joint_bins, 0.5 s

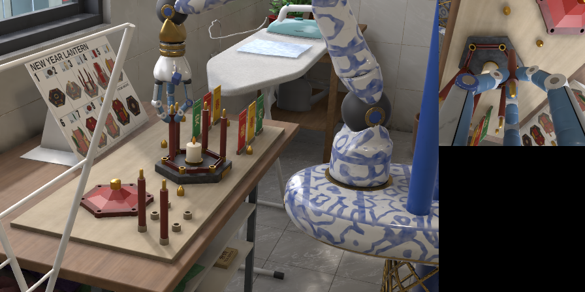R joints -19 19 -21 96 8 66 8, 510 24 183, 0 1 -100, 98 -20 -1, 11, tips 0 -13 146, 12 7 146, -12 7 147. Torso joints 466. Base. Camera 187 1442 671, 14 -92 -36, -99 -16 3

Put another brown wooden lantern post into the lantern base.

149 139 125 120 133 127 103 0 128 128 128 128 128 128 128 128 128 128 128 128 128
